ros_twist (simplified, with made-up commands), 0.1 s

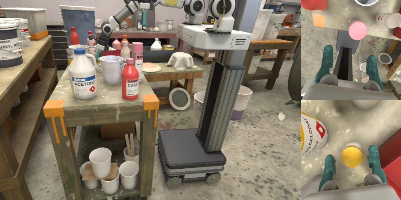R 663 -153 880, 33 -6 -94, -17 -98 0, 72. L 400 48 1113, 0 0 -100, 0 -100 0, 72. Camera 505 1033 1190, -14 -88 -46, -99 14 5

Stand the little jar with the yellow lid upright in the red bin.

right_twist: {linear: {x: -0.004, y: -0.002, z: -0.049}, angular: {x: 0.00, y: 0.00, z: 0.00}}
right_gripper: {position: 0.072}
left_twist: {linear: {x: 0.000, y: 0.000, z: 0.000}, angular: {x: 0.00, y: 0.00, z: 0.00}}
left_gripper: {position: 0.072}
